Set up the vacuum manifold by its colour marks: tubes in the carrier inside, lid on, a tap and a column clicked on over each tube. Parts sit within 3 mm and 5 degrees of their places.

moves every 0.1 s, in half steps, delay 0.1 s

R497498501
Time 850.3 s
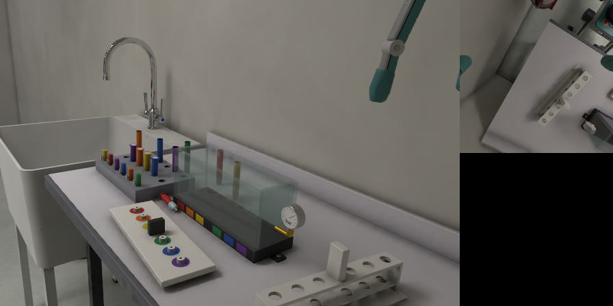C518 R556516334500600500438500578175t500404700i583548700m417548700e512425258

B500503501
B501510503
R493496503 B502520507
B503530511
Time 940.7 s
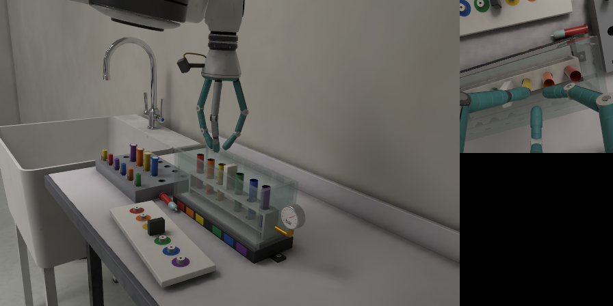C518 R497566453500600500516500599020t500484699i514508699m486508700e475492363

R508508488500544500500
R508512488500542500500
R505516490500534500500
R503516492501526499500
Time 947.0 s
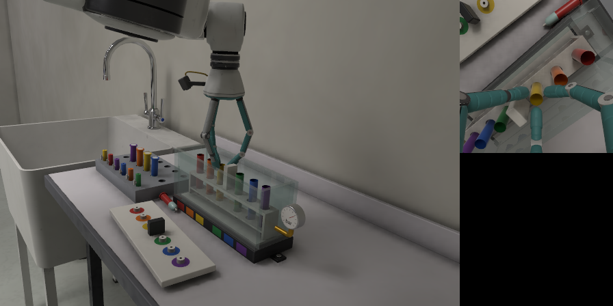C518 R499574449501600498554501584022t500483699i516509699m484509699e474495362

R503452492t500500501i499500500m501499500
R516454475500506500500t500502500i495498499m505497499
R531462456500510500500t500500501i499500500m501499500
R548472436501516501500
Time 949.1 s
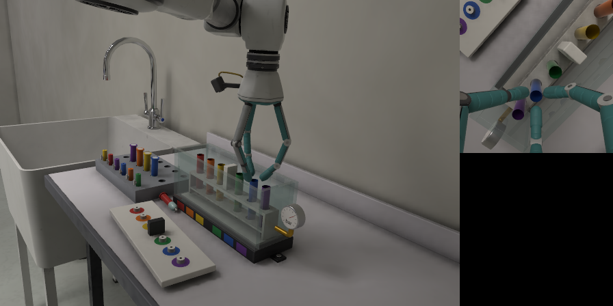C518 R516573428500600500567500574020t500483699i514509699m486508699e471489348

R497510500
R497504500
hold
Rt500502500i499499500m502499500
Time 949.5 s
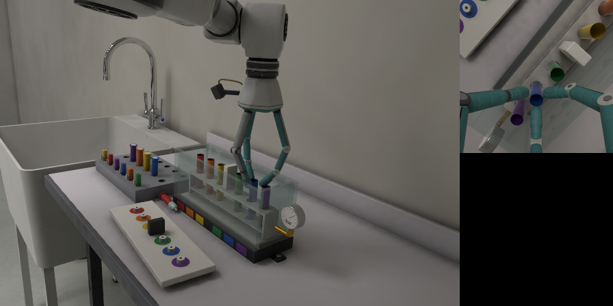C518 R516576428500600500567500574020t500483699i514509699m486508699e471490348

Rt500504500i497498500m504498500
Rt500504500m504498500
Rt500504500i497498500m504498500
Rt500500501i497498500m501500500
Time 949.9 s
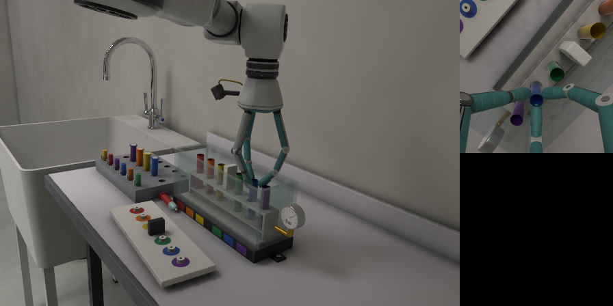C518 R516576428500600500567500574015t500486699i512507699m488507699e471490348

Rt500502499i497498499m504498499
Rt500507497i492495497m509495496
hold
hold
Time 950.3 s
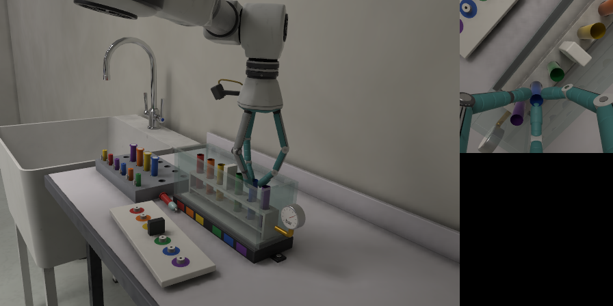C518 R516576428500600500567500574012t500487699i511507699m489506700e471490348

R496492498i492496497m508495497
R496488498
R494486500
R492490500501500501500
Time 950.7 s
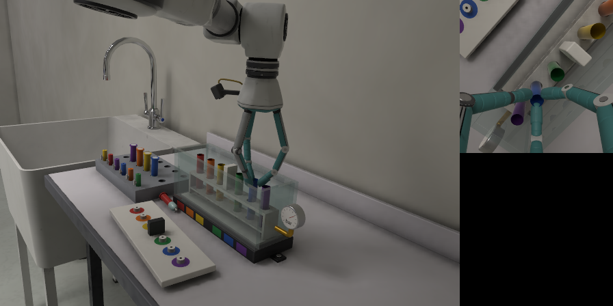C518 R516576428500600500567500574012t500488699i511506699m490506699e471490348

hold
R494496500
hold
hold
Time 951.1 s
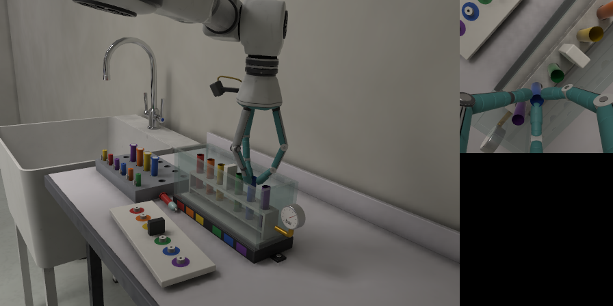C518 R515575428500600500567500574012t500488699i511507699m490506699e471489348

R496496498501500499500
R496498498506500498500
R496500498
R496502498
hold
